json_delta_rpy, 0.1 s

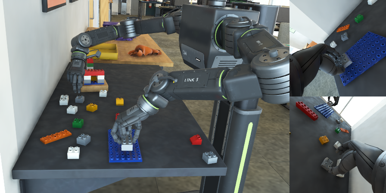R 526 -209 65, 0 0 -100, 30 95 0, 52, tips 13 7 105, 20 71 106, 5 72 105, -8 34 55, -18 33 50. L 421 236 52, 0 -1 -100, -98 20 0, 27, tips 13 -19 104, 20 -59 105, 6 -59 105, -9 -36 47, -18 -35 43. Base. Camera 606 955 465, -29 -89 -35, -96 28 7

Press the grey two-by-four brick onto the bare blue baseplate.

{"left": {"grip": 0.15}}
